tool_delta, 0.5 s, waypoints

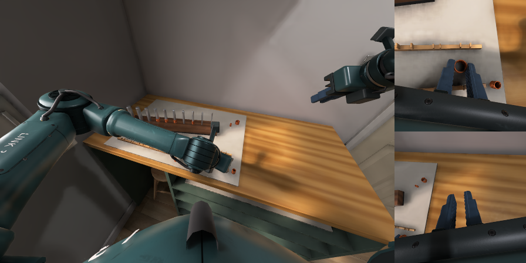R 360 186 351, 2 76 64, 100 0 -2, 15. L 77 393 289, 35 79 51, 83 -1 -55, 20. Base. Head 1 42. Camera 418, 0 67 74, 100 0 0

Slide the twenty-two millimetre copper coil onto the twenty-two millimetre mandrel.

R500500500 L513491482501500499480 B500500500
